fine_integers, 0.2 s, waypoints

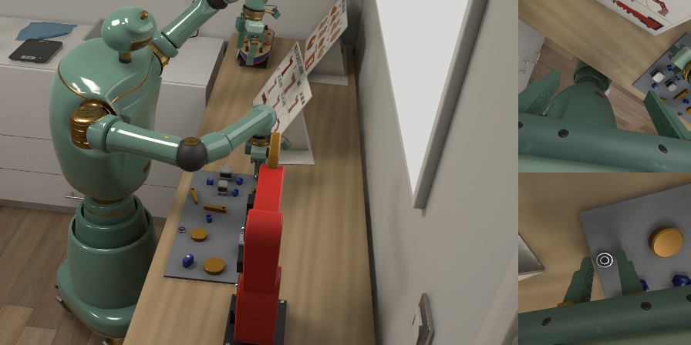R 549 -28 29, 0 0 -100, 13 -99 0, 30. L 440 176 341, -14 -2 -99, 48 -88 -5, 110. Base. Camera 808 -1513 1128, -14 80 -59, 97 21 6
54909,-2786,2882,-31349,-2019,-57,3033,44044,17649,34149,-30207,-7814,2236,11000,0,0,0

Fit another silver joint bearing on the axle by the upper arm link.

54897,-2838,2419,-31294,-2028,11,3033,43988,17640,34157,-30318,-7649,2195,11000,1,0,1
